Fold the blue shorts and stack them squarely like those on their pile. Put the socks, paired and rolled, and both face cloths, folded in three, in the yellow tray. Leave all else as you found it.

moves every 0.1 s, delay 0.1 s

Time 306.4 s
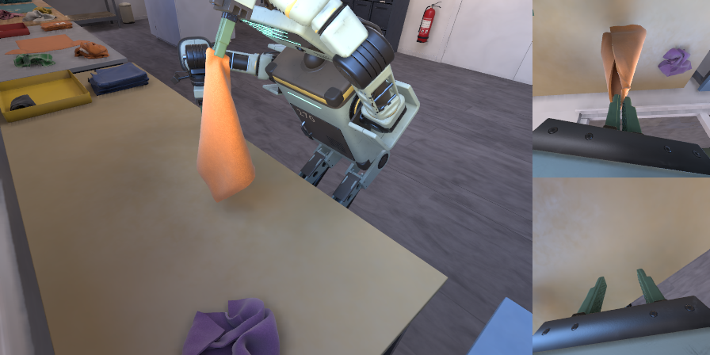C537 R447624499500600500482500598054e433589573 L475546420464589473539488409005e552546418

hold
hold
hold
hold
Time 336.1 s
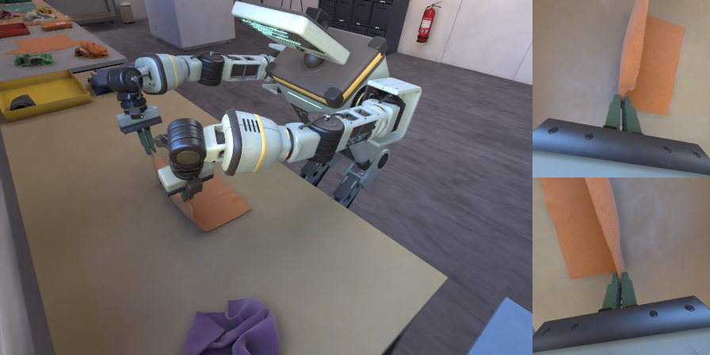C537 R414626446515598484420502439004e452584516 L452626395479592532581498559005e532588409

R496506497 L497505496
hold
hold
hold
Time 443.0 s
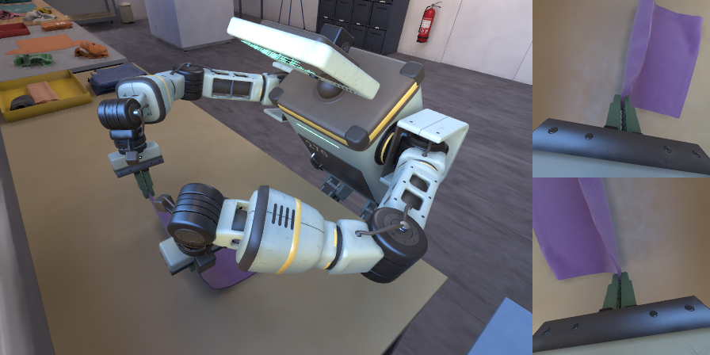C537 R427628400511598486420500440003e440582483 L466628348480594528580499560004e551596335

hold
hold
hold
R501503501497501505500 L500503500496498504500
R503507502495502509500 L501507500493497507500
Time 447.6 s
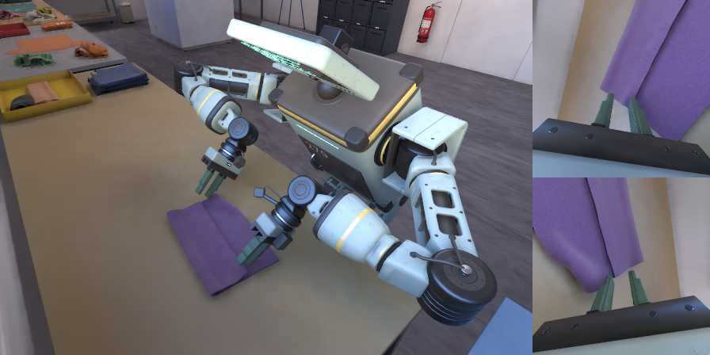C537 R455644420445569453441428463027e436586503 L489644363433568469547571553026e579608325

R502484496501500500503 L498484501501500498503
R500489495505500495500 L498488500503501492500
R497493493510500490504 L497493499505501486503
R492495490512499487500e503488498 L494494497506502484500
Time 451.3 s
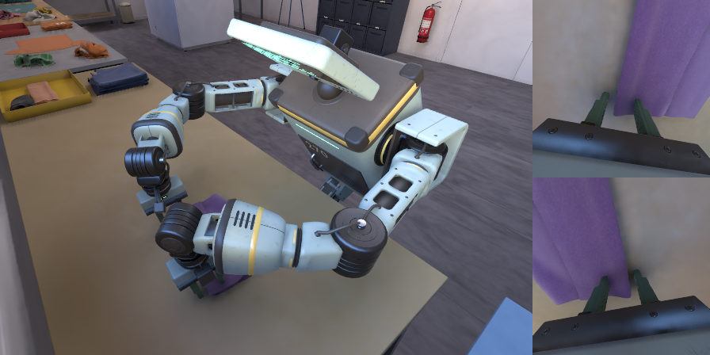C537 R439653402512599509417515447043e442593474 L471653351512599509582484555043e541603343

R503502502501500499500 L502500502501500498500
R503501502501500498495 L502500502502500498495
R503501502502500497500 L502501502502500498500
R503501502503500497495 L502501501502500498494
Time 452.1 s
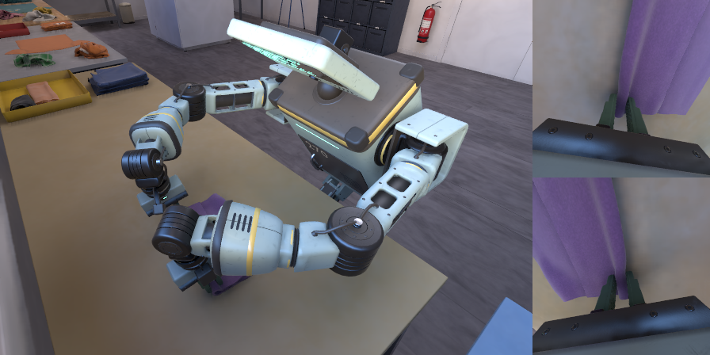C537 R441653403518597513418523448018e442594473 L473653352518597514581477554018e540603344

R503502501 L503500501
R503501502501500499493e500498499 L502500501500500499493
R504501502501500499493e500498501 L502500502500500500493
R503501502500500500494e499498501 L502500502500500500494
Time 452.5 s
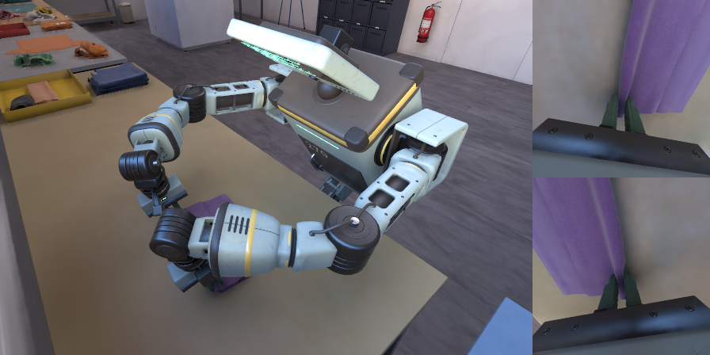C537 R442653404522596516419527449012e443595471 L474653353522596516580473553012e539604345

R502501501500500500494 L501500500500500500494
R501501501500500500494 L501500500500500500494
hold
R500501500
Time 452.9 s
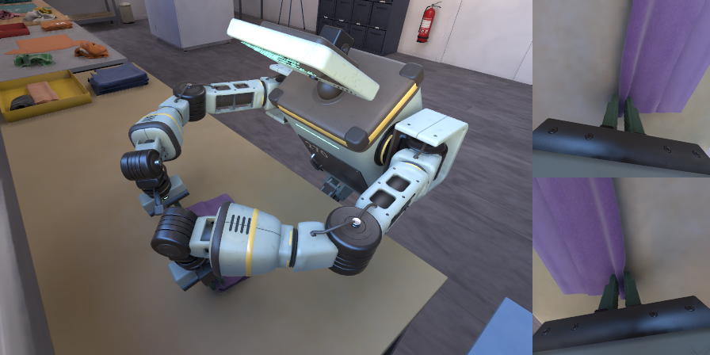C537 R443653404522596516419527449011e443594472 L475653354522596516580473553011e539604344

hold
hold
R500498501500499501500 L500497500499500501500
R501494501499499502500 L500493501498500502500
R501490501498499503500 L501489501498499503500
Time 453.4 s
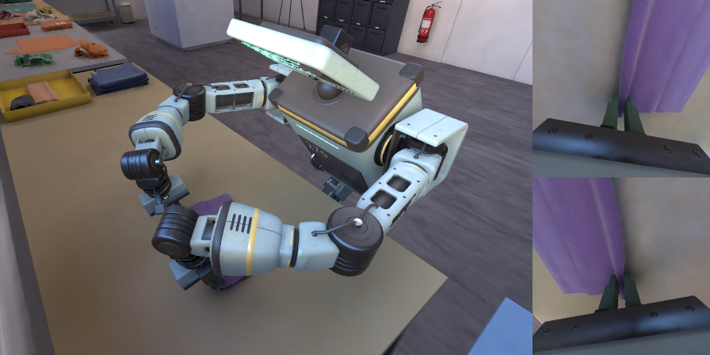C537 R443653404522596516419527448011e443594472 L475653354521596516580473553011e540603344

R501487500497499503500 L502488501498499503500
R501485500498500503500 L502486501498499503500e505489495
R501484501498500503500 L502484502498500502500e506483496
R501484501498499502500 L503483501498500502500e505481496
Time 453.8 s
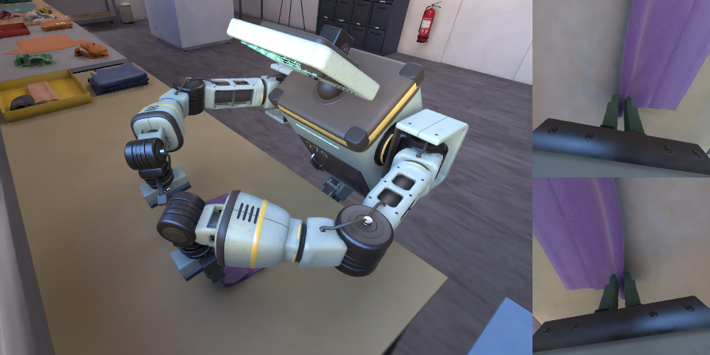C537 R443646405517598513418521447011e442590475 L475646354517598513581479555011e542600342

R501484500498499502500 L503482501498499503500e508484495
R501481500498499503500 L502481502498499503500
R501480501497499504500 L503480502498500503500
R501479501497499504500 L503479502497500504500
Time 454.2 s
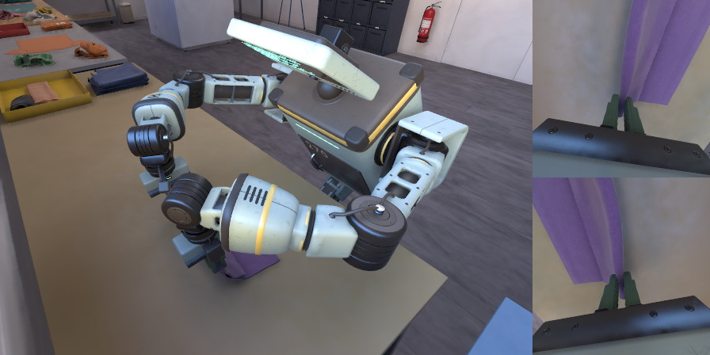C537 R444640405513599510418516445011e442586477 L476639355513599510581484556011e545593340

R501477501497499503500 L503477502497499504500
R501475500497499503500 L503475502498499503500
R501475501498500503500e501492503 L503475502498500503500e507482499
R500475501498500504500e503485504 L503475502497500504500e508477500
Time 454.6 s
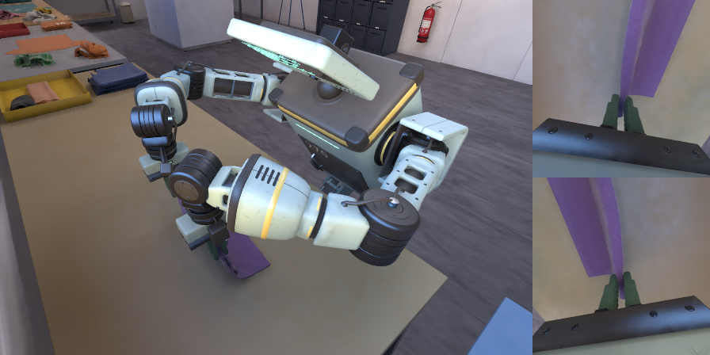C537 R444628405507600505418508443011e442580480 L478628356507600506581491557011e548588339

R500476500497499504500e504482505 L503476502497499504500e506480500
R500476500497499504500 L502477501497499504500
R500480500498499503500 L500480501498500503500
R499482499498499503500 L500482500498500502500
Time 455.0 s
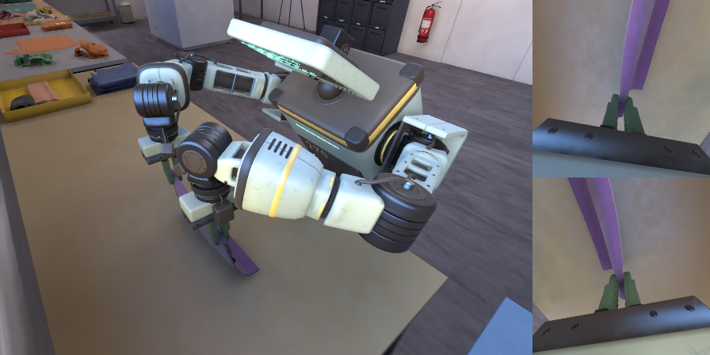C537 R444618405501600501418501442011e443574482 L479618357501600501581499558011e551580338

R499483499498499502500 L500483500498499502500
R499485499499499502500 L500484500498499502500
R499486499499499502500 L499486500499500502500
R499486499499500502500 L499487499499500502500
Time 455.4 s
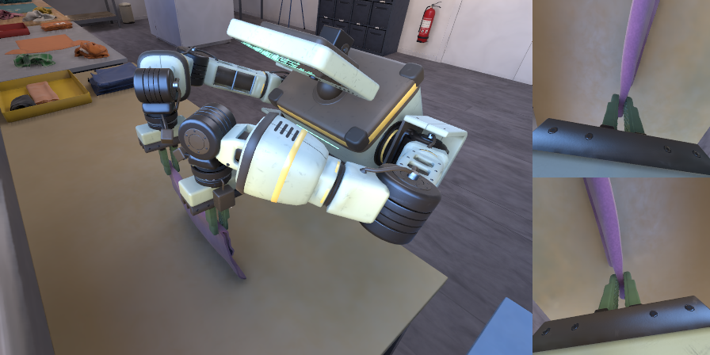C537 R443612405498600499419498441011e444571482 L479611357498600498581502559011e552576339

R498487499499500502500 L500487499499499502500
R498487499498499502500 L500486500499499502500
R498486499 L500486500499499502500
R498485499499500501500 L499486500499500501500
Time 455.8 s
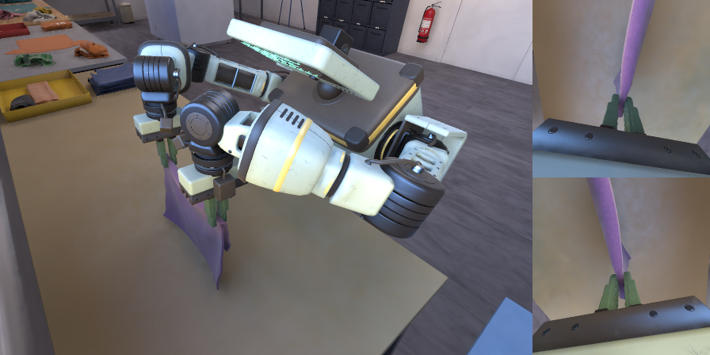C537 R443605404495600496420494441011e445568482 L478605356495600497580506560011e552573340

R499485499 L499485500499500501500
R499484499500500501500 L499484500
R499484499500500501500 L500483500
R499484499499500501500 L500483499499500501500
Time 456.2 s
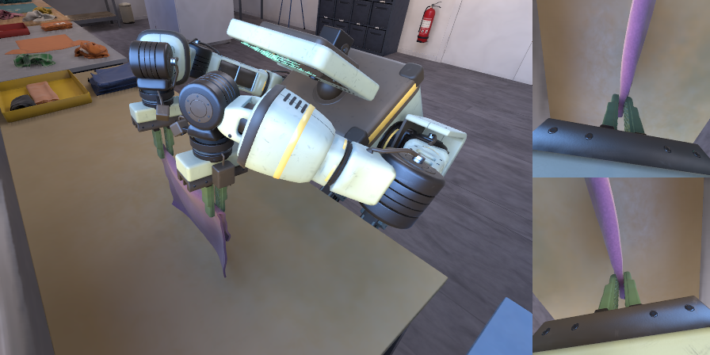C537 R442598404494600496420492441011e447565481 L478598356494600496580508560011e552570342

R499483499 L499483499
R499483499 L499484499
R499485499500500501500 L499485500
R499487500 L499486500499500501500
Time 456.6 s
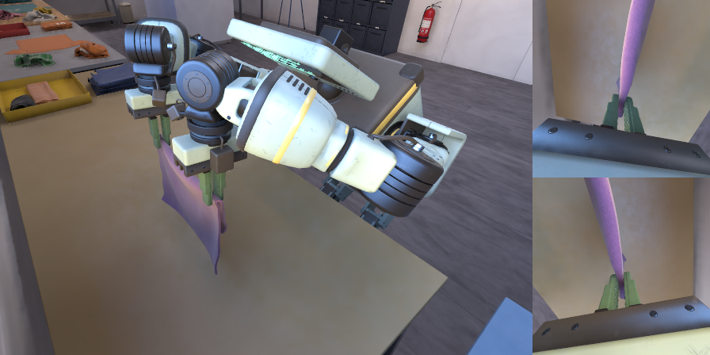C537 R442591403493600495420491441011e449562480 L478591356493600495580509560011e551567344

R499487500 L500487499
R499489499499500501500 L500489499
R499491499 L499492500
L499496500
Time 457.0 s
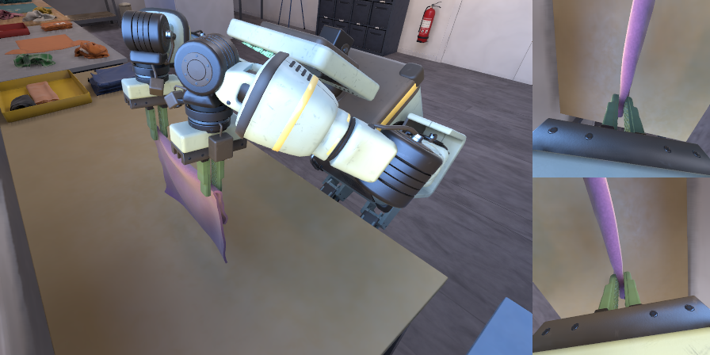C537 R441586403492599494420490441011e451560479 L477586355492600494580510560011e550564346

hold
hold
hold
hold
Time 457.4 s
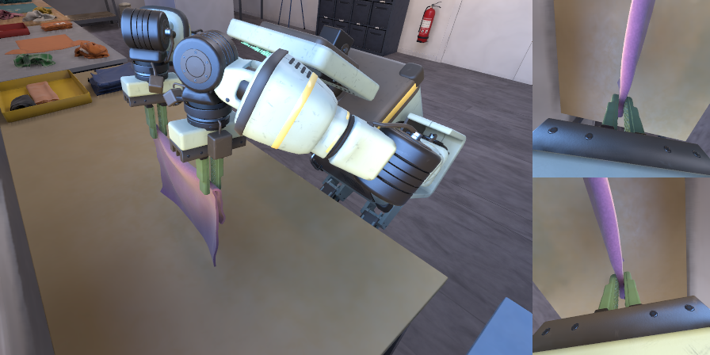C537 R441585403492599494420490441011e451559478 L477585355492600494580510560011e550563347

hold
hold
hold
hold
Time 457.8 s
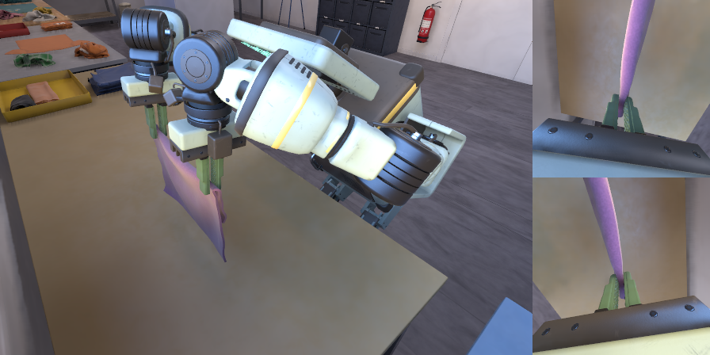C537 R441585403492599494420490441011e451559478 L477585355492600494580510560011e550563347

hold
hold
hold
hold
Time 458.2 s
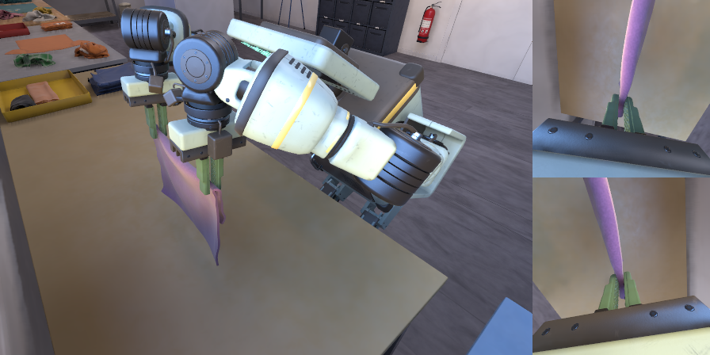C537 R441585403492599494420490441011e451559478 L477585355492600494580510560011e550563347

hold
hold
hold
hold
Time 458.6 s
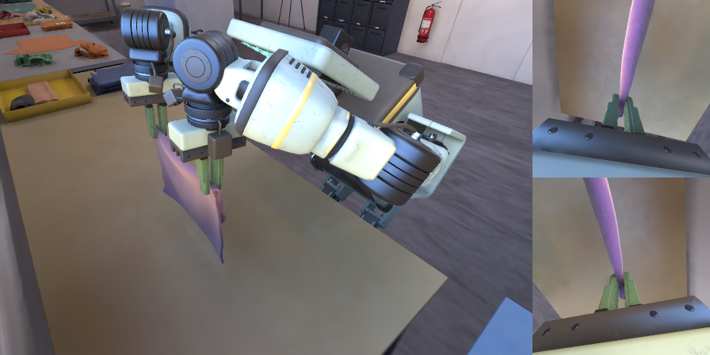C537 R441585403492599494420490441011e451559478 L477585355492600494580510560011e550563347

hold
hold
hold
hold
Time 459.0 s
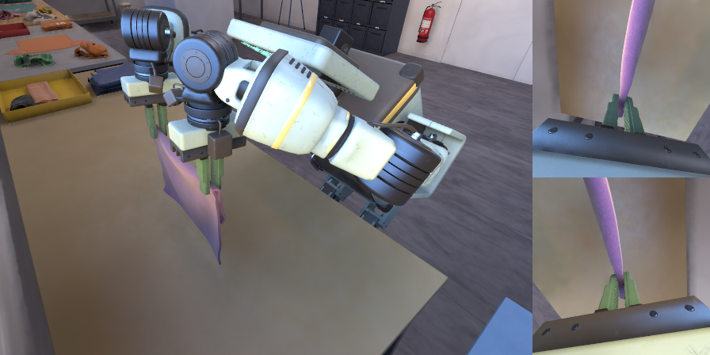C537 R441585403492599494420490441011e451559478 L477585355492600494580510560011e550563347

hold
hold
hold
hold
